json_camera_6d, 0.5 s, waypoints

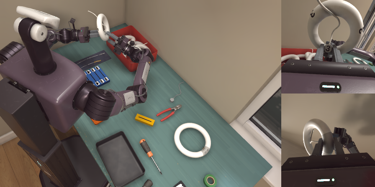R -195 -340 1309, -83 -55 -14, -46 50 73, 30. L -231 -352 1295, 100 -10 2, 8 66 -74, 24. Base. Camera 1134, 8 -58 -81
{"right": {"position": [-0.195, -0.340, 1.309], "rotation": [0.328, -0.671, 0.666, -0.459, 0.503, 0.733], "gripper": 0.030}, "left": {"position": [-0.231, -0.352, 1.295], "rotation": [-0.061, -0.741, -0.668, 0.076, 0.664, -0.744], "gripper": 0.024}, "base": [0.000, 0.000, 0.000]}

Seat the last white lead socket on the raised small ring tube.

{"right": {"position": [-0.194, -0.339, 1.310], "rotation": [0.331, -0.670, 0.664, -0.457, 0.502, 0.734], "gripper": 0.000}, "left": {"position": [-0.236, -0.352, 1.294], "rotation": [-0.063, -0.742, -0.668, 0.075, 0.664, -0.744], "gripper": 0.039}, "base": [0.000, 0.000, 0.000]}
